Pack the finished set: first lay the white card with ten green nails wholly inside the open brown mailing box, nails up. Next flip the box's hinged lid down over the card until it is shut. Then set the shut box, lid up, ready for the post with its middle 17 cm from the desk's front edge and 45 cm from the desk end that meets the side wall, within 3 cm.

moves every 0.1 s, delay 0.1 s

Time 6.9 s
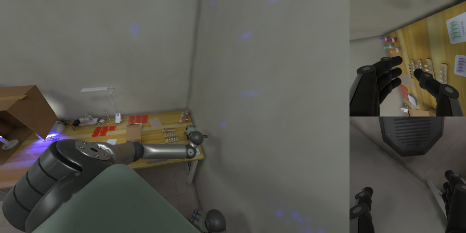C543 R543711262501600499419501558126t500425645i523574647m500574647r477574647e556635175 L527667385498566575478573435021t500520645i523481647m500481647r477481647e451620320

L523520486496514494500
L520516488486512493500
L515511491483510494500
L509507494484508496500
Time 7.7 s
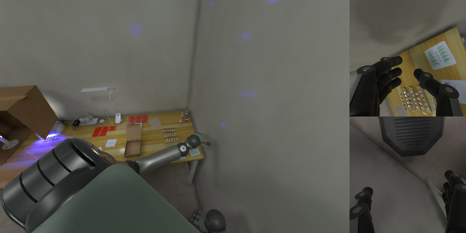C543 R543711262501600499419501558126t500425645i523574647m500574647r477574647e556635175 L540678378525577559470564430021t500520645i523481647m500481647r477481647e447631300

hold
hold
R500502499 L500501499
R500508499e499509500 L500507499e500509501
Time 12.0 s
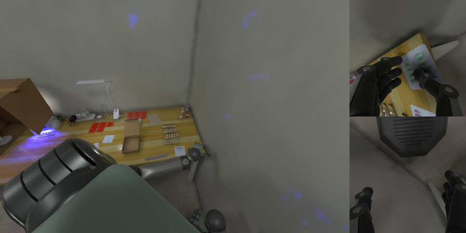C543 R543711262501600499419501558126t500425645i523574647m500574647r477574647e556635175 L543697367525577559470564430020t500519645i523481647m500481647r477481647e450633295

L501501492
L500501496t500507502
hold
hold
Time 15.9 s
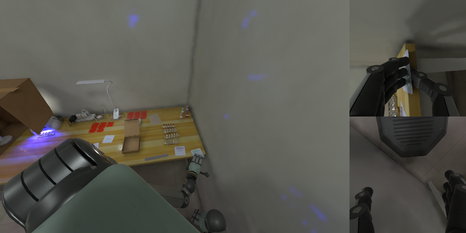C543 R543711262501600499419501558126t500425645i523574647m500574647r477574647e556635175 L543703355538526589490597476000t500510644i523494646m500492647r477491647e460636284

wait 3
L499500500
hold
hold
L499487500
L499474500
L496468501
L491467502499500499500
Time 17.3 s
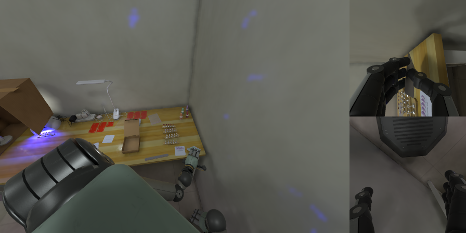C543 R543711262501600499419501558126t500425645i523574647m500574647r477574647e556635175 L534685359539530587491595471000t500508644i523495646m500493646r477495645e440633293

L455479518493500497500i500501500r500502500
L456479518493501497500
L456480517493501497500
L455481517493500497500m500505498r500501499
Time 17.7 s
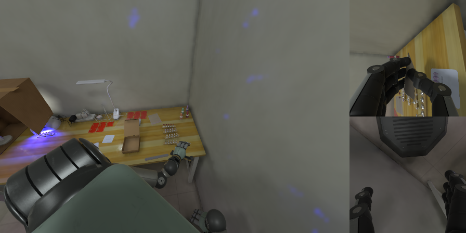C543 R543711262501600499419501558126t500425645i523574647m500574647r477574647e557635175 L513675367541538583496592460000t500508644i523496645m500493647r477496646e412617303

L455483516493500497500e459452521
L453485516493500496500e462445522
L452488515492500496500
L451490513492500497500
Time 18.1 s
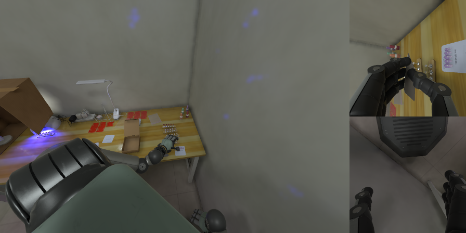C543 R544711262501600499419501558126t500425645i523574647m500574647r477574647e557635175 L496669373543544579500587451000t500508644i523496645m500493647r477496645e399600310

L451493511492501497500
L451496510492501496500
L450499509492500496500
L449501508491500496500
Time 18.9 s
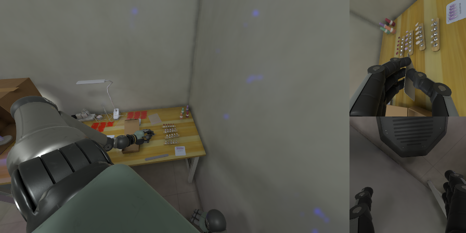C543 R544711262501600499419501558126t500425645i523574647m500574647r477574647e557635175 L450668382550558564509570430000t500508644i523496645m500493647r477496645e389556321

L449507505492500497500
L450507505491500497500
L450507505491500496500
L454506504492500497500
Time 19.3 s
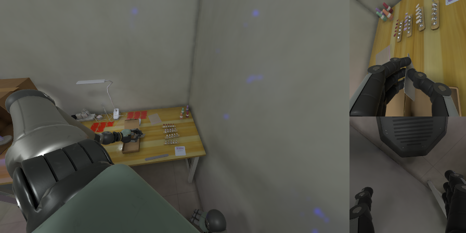C543 R544711262501600499419501558126t500425645i523574647m500574647r477574647e557635175 L427671384554563556513560421000t500508644i523496645m500493647r477496645e389555321

L461505503494500498500
L471503503496500498500
L485502500498500499500
L495500499499500500500
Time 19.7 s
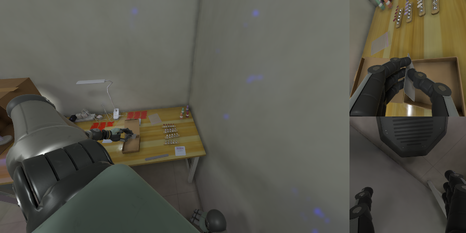C543 R544711262501600499419501558126t500425645i523574647m500574647r477574647e557635175 L413674386556565551514553416000t500508644i523496645m500493647r477496645e388558319

hold
hold
hold
hold
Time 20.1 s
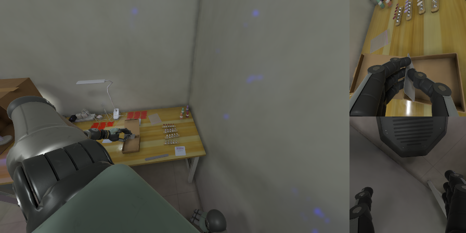C543 R544711262501600499419501558126t500425645i523574647m500574647r477574647e557635175 L412674386556566550514552416000t500508644i523496645m500493647r477496645e388559319

L501498499
hold
L501498499
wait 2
L500503501496503499500
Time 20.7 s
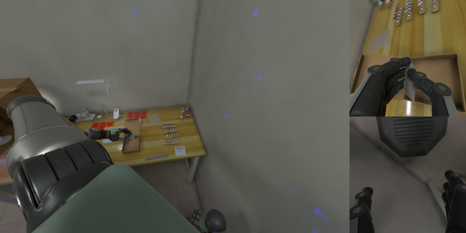C543 R544711262501600499419501558126t500425645i523574647m500574647r477574647e557635175 L412674386556566550514552416000t500508644i523496645m500493647r477496645e388558319

L499508503492506497500
L498511505489507497500
L497512504488507497500m500506498
L498511504491505498500
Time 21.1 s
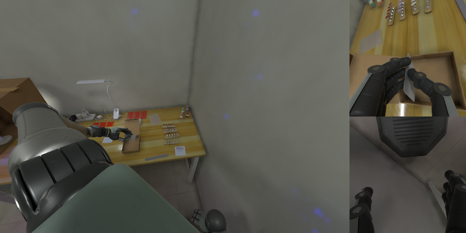C543 R544711262501600499419501558126t500425645i523574647m500574647r477574647e557635175 L411679387564569534508538408000t500508644i523496645m500493647r477496645e388567317

L500512503494503498500t500498500m500505498
L500512502496502499500t500499500m500501499
L500512501t500501500m500499500r500499500
L500511499i500498500
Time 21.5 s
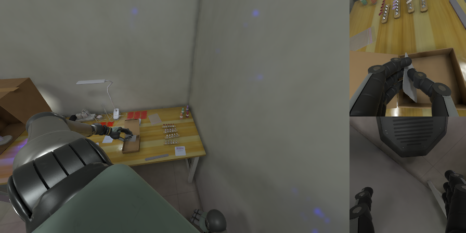C543 R544711262501600499419501558126t500425645i523574647m500574647r477574647e557635175 L411683389566570528506532405000t500508644i523498645m500490647r477496645e390574317

L501508498500499502500t500501500i500497501m500503499r500498500
L502504498500498505500t500501500i500496501m500503499r500498500
L502502496499497508500t500504500i500494501m500501498r500496500
L502502495499495511500t500509500i500487501m500497498r500491501
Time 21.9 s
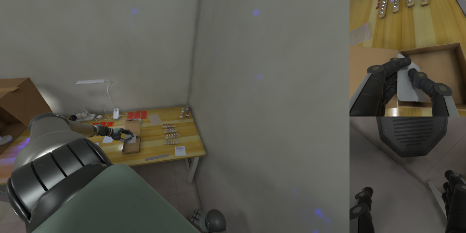C543 R544711262501600499419501558126t500425645i523574647m500574647r477574647e557635175 L411686389561574529506532405006t500510644i523495645m500487648r477494645e390573318

L502503494499494512500t500514500i500484501m500493498r500488501
L502505495498494513500t500518500i500478501m500489498r500486501
L502506495498493514500i500480501m500489499r500489501
L503507494499493515500t500506501i500492501m500491499
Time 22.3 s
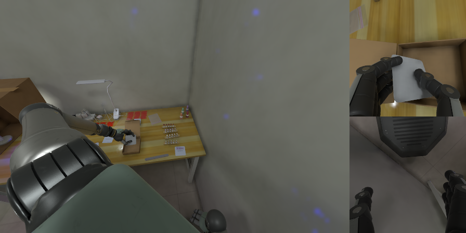C543 R544711262501600499419501558126t500425645i523574647m500574647r477574647e557635175 L411689388545583531509531405027t500523644i523478646m500479646r477482646e389566319

L503507493499494514500i500501500m500494499
L503508493498494513500t500497500m500497500
L502509492498495512500t500499500i500499500m500500501r500501500
L502507488498496510500t500496499i500498501m500505501r500503500
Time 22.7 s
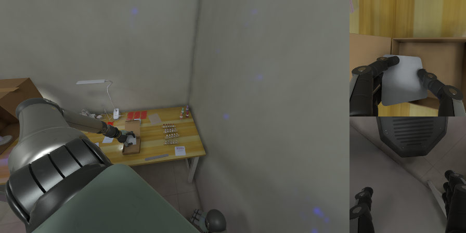C543 R544711262501600499419501558126t500425645i523574647m500574647r477574647e557635175 L412692386525591533512531406042t500526645i523478645m500467646r477478647e389562321

L502501486499497508500t500495499i500497501m500508500r500504499
L501490487t500499499i500495501m500508499r500500499
L500477491500501504500t500505500i500492501m500504499r500492500
L496465505501505507500t500510501i500490501m500498500r500487501
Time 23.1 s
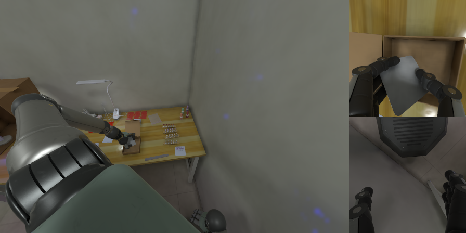C543 R544711262501600499419501558126t500425645i523574647m500574647r477574647e557635175 L412688380514593533512531406037t500525644i523475646m500471646r477479646e390554321

L493460515501510510500t500510501
L491460523502512513500r500493500
L488463527502512514500
L484471534501511512500
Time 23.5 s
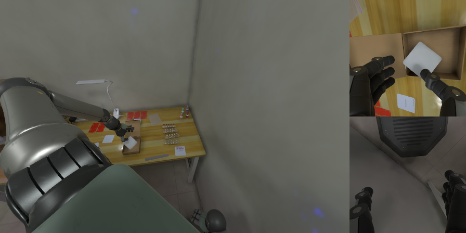C543 R544711262501600499419501558126t500425645i523574647m500574647r477574647e557635175 L409673388504594533493534406048t500533645i523468646m500468646r477468647e390545322

L480479542502510511500
L478490546502509510500
L476497548502507508500
L475500548501506507500
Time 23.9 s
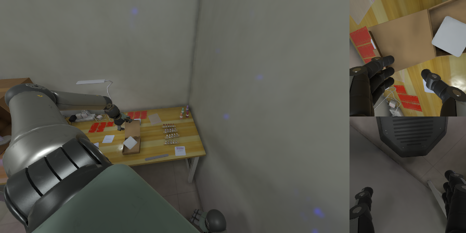C543 R544711262501600499419501558126t500425645i523574647m500574647r477574647e557635175 L398666410493593536473533409049t500534645i523467646m500468646r477467646e391556323

L477500546501506507500
L483501537501505506500
L488500527501504505500
L494499514
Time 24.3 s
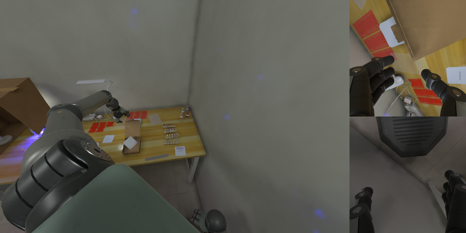C544 R544711262501600499419501558126t500425645i523574647m500574647r477574647e557635174 L389667425489593536464530412049t500534645i523467646m500468646r477467646e402575329

L498498504
hold
hold
hold
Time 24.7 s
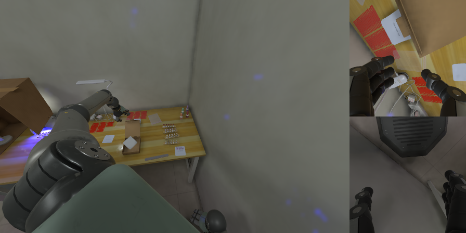C543 R544711262501600499419501558126t500425645i523574647m500574647r477574647e557635175 L389667427488592537464530412049t500534645i523467646m500468646r477467646e403575331

hold
L503499494499507501500t500496500i500503500m500503500r500503500
L504500488497516501500t500495500i500505500m500505500r500505500
L504500482496524502500t500495500
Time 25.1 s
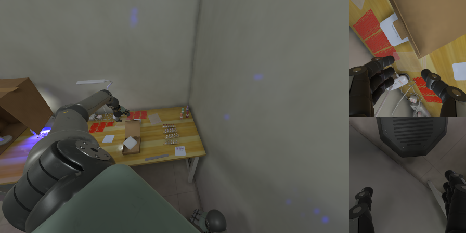C544 R544711262501600499419501558126t500425645i523574647m500574647r477574647e557635174 L389668426490593536457529415047t500533645i523468646m500469646r477468647e402575330

L506501478495530503500t500495500i500505500m500505500r500505500
L508502475494534503500t500495500i500505500m500505500r500505500
L509502475493535503500t500495500
L509503475493535503500t500496499i500501500m500501500r500501500
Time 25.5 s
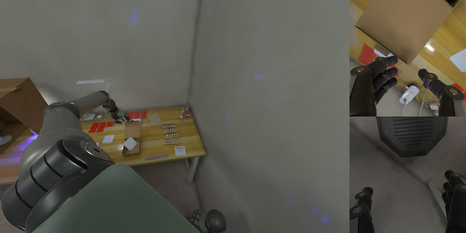C543 R544711262501600499419501558126t500425645i523574647m500574647r477574647e557635175 L393669416503596528418518446035t500527645i523475646m500475646r477475646e397570327

L509504475493536503500t500493498i500503499m500503499r500503499
L509506473493536503500t500493498i500503499m500503499r500503499
L510508472493536503500
L511512471493536503500t500503501i500500501m500500501r500500501
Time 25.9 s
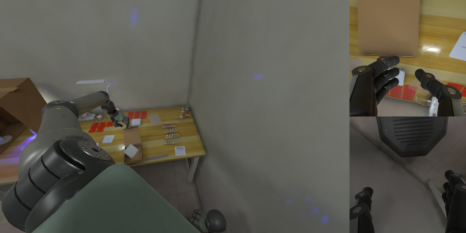C543 R544711262501600499419501558126t500425645i523574647m500574647r477574647e557635175 L397672406510598516401512489027t500521644i523477645m500477646r477477646e397569327

L512516471493534503500m500499501
L511519471494531503500
L511521471495528502500
L509518476496522502500
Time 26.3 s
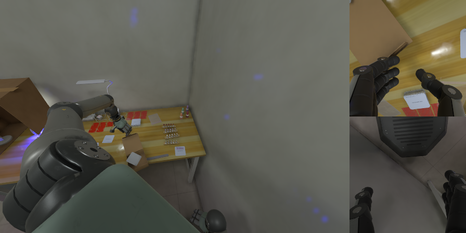C544 R544711262501600499419501558126t500425645i523574647m500574647r477574647e557635175 L402680394510600501407509536030t500524645i523477646m500477647r477477647e399571329

L507513482497516502500
L504506491498508501500
L501501496
hold
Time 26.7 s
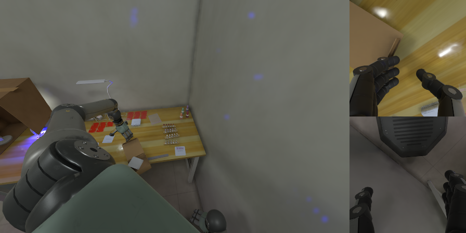C543 R544711262501600499419501558126t500425645i523574647m500574647r477574647e557635175 L404685388507600495416509553031t500525645i523477647m500477647r477477647e401574329

hold
hold
R502505510506497502500
R504510521511493503500
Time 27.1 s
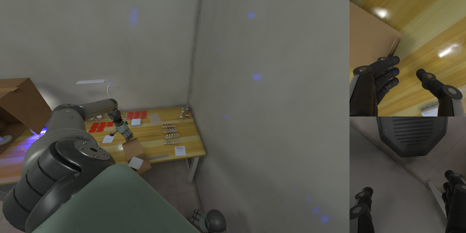C543 R544711263500600500418500558126t500425645i523574647m500574647r477574647e557635175 L404685388508600495416509553031t500525645i523477647m500477647r477477647e401574329

R504513526515489504500
R505514529517487503500
R503514532519486502500e502502506
R502514535521484501500e510502508
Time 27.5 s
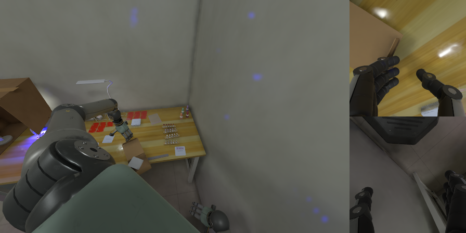C543 R545717276493597522410484542126t500425645i523574647m500574647r477574647e554635176 L404685388508600495416509553031t500525645i523477647m500477647r477477647e401574329

R500513536523482499500e517502510
R498512536524480496500e520502513
R495510536525479494500e518502516
R492508535525479492500
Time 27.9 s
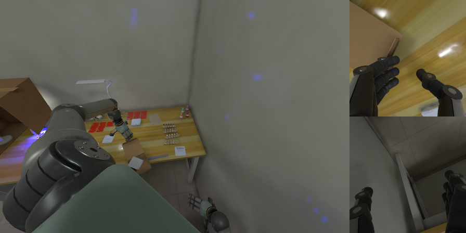C543 R544723294484583553402479504126t500425645i523574647m500574647r477574647e562636182 L404685388507600495416509553031t500525645i523477647m500477647r477477647e400574329

R488506535525478489500
R484503534526477486500
R480500532526477484500
R477497529525478483500
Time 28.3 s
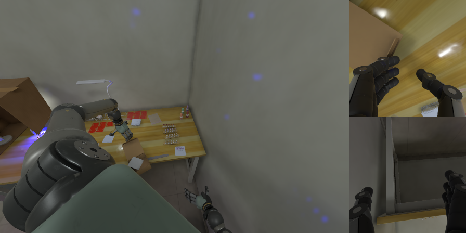C544 R538725308477566572404499471126t500425645i523574647m500574647r477574647e565637190 L404685388507600495416509553031t500525645i523477647m500477647r477477647e400574329

R473492527524478482500
R470489524523478480500
R466485521522479480500
R462482518522479481500
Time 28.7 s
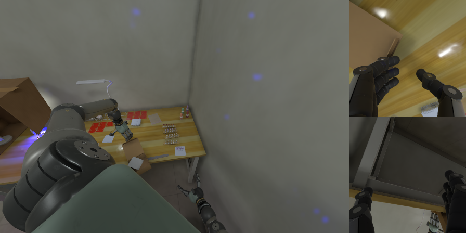C544 R524720321465544583427543447126t500425645i523574647m500574647r477574647e565637207 L404685388507600495416509553031t500525645i523477647m500477647r477477647e400573329

R459478515521480481500
R457475512520481482500
R455473508518481483500
R453470506518481484500
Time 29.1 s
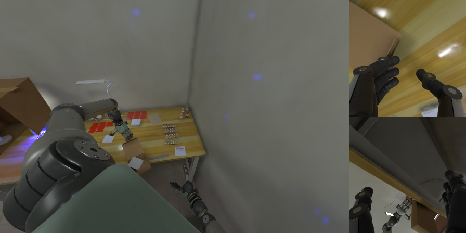C544 R504710327450530581460575448126t500425645i523574647m500574647r477574647e565635217 L404685388508600495416509553031t500525645i523477647m500477647r477477647e400573329

R454470503517483486500
R452468502516484488500
R453467500514485489500
R455468497512486491500
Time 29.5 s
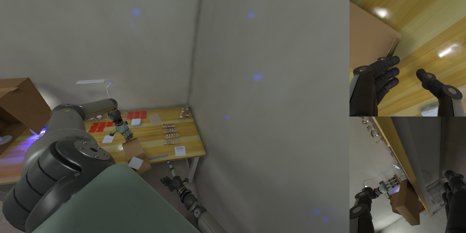C544 R483696328436522573488591461126t500425645i523574647m500574647r477574647e565633224 L404685388508600495416509553031t500525645i523477647m500477647r477477647e400573329

R457469496511487493500
R459471496510488494500e494495515
R462472495509489495500e493495514
R469477495508491496500
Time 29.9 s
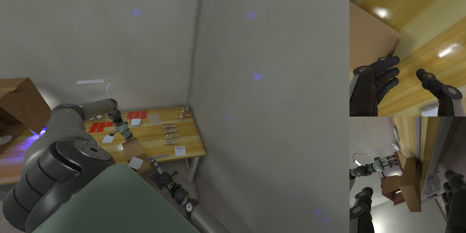C544 R467685326426519565501596474126t500425645i523574647m500574647r477574647e563632229 L404685388507600495416509553031t500525645i523477647m500477647r477477647e400573328

R483486497505495498500
R495495497501498500500
hold
R501498499
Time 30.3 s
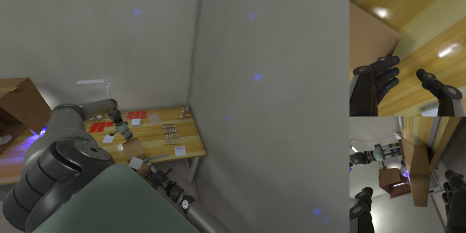C544 R461681325423518561506598479126t500425645i523574647m500574647r477574647e562631232 L404685388508600495416509553031t500525645i523477647m500477647r477477647e401573328

hold
R500499499e501497507
Re504494512
Re505493514
